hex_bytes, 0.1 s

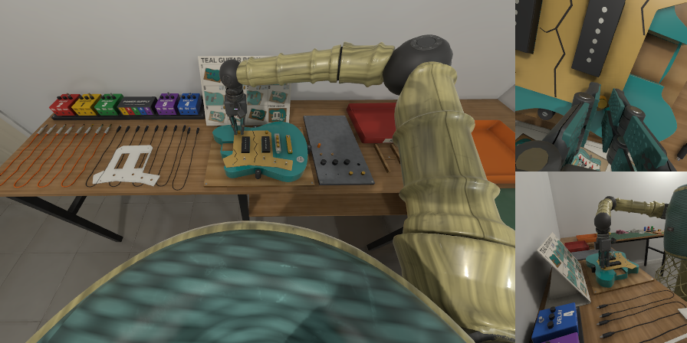R -82 543 610, 0 100 1, -100 0 -5, 15. Base. Head 7 55. Camera 636, 0 82 57, 100 0 0

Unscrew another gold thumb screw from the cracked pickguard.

8067F98008047F7A72DEB800800800800800
